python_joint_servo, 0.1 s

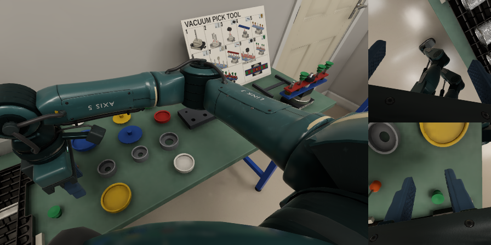R joints 79 3 -81 94 -99 99 -1, 378 70 86, -1 0 -100, -100 0 1, 40. L joints 89 107 -65 120 -78 111 -121, 252 479 217, 1 1 -100, 70 -71 0, 110. Torso joints 410. Base. Head -30 45. Camera 100 -41 460, 61 -35 -71, -50 -87 0
right.servo_j([1.387, 0.056, -1.416, 1.638, -1.731, 1.725, -0.016])
right.gripper.move(0.040)
left.servo_j([1.562, 1.869, -1.137, 2.089, -1.357, 1.930, -2.105])
left.gripper.move(0.110)
torso.move(0.410)
base.move(0.000, 0.000, 0.000)
head.move(-0.524, 0.787)

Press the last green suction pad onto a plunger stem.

right.servo_j([1.391, -0.087, -1.438, 1.480, -1.752, 1.694, -0.030])
left.servo_j([1.562, 1.869, -1.137, 2.089, -1.356, 1.930, -2.105])
head.move(-0.521, 0.787)
